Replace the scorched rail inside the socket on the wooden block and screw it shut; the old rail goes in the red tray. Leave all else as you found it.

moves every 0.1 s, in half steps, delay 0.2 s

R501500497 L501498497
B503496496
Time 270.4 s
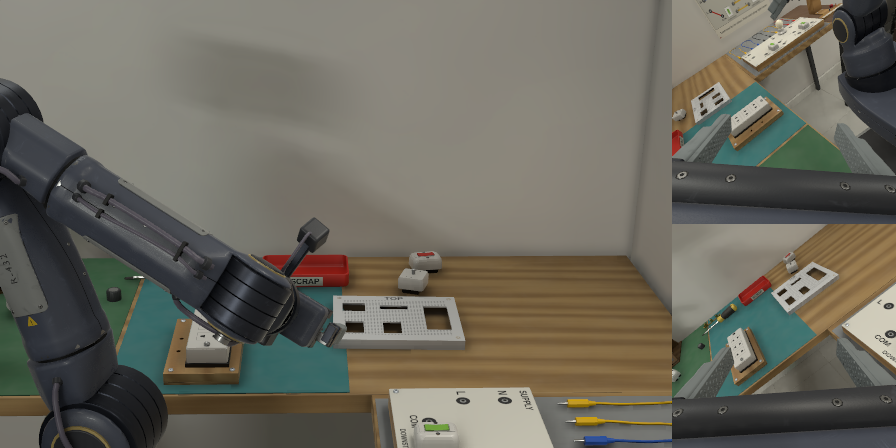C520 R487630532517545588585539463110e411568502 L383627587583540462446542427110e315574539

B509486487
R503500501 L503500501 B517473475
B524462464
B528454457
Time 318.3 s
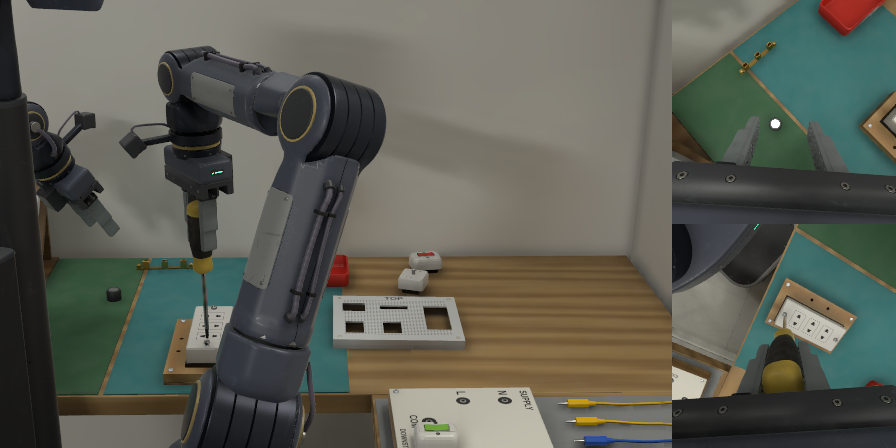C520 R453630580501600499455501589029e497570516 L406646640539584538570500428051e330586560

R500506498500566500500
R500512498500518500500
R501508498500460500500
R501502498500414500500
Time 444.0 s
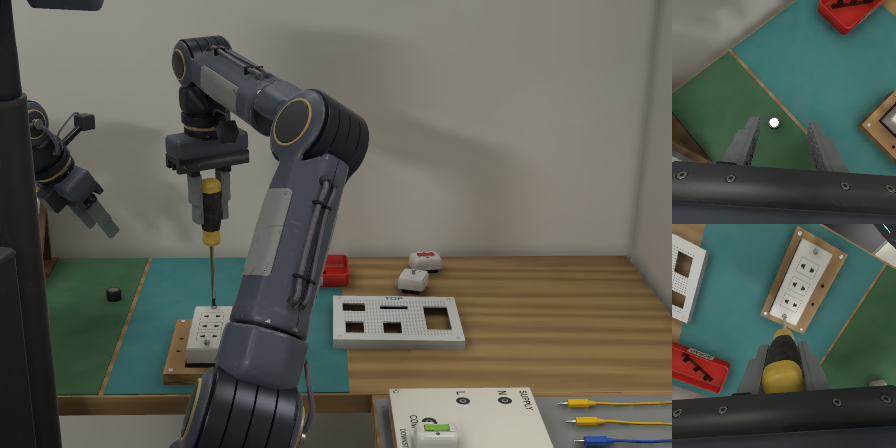C520 R452632610500600500410500456029e493581544 L406646639539584538570500429050e339578555

R501502498500602500500
R501502498502600500500
R501502498502602500500e488494495
R501502498500600500500
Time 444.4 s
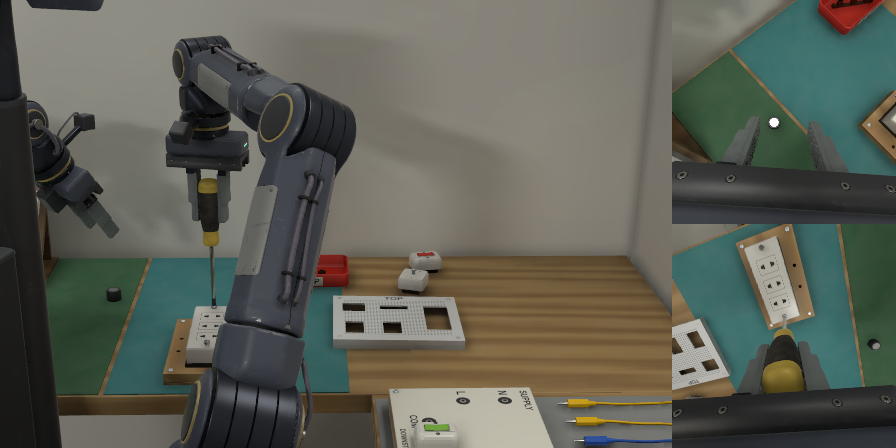C520 R452632610500600500405500530029e490579542 L406646639539584538570500429050e339578555

R502502500500602500500
R500502498500602498500
R501502498500602498500
R501502498502600500500
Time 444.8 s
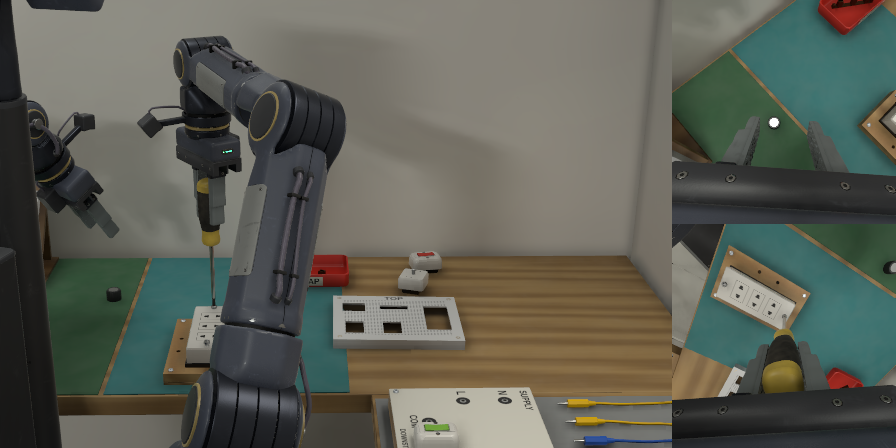C520 R452632611500600499451501587029e487578540 L406646639539584538570500429050e339578555

R501502498502600500500
R501502498500600500500
R501502498500596500500
R501502498500560500500
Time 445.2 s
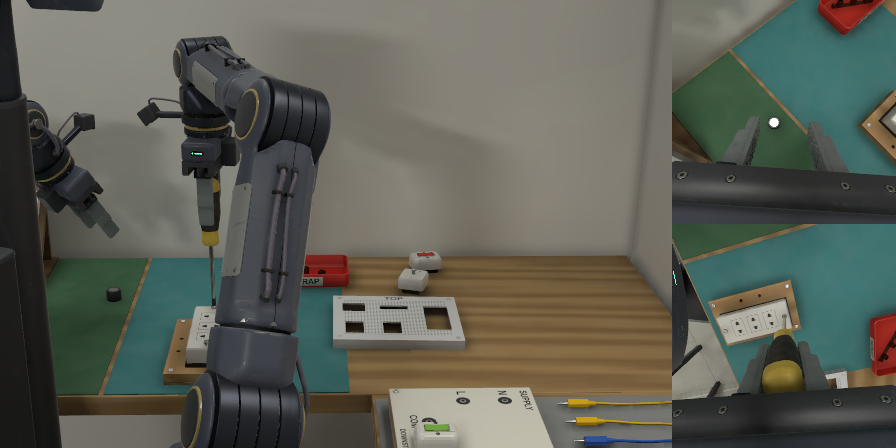C520 R452632611500600500523501597029e483576538 L406646639539584538570500429050e339578555

hold
R501502498500504500500
hold
R501500498
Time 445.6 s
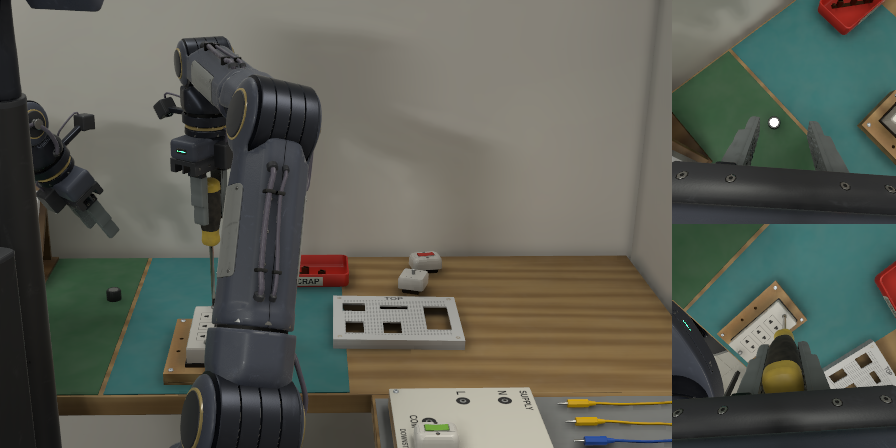C520 R452632611500600500556501583029e481575537 L406646639539584538570500429050e339578555

R501492498
R501484498500492500500
R501486496500452500500e514504507
R501496498500408500500
R501500498500386500500
